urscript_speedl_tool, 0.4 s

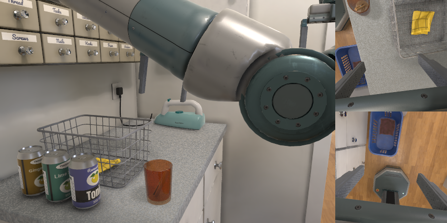R 478 18 732, 0 100 0, 93 0 -36, 128. L -19 101 746, -14 99 5, -92 -15 36, 128. Camera 1254, 0 21 98, 100 2 0

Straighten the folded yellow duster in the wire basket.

halt
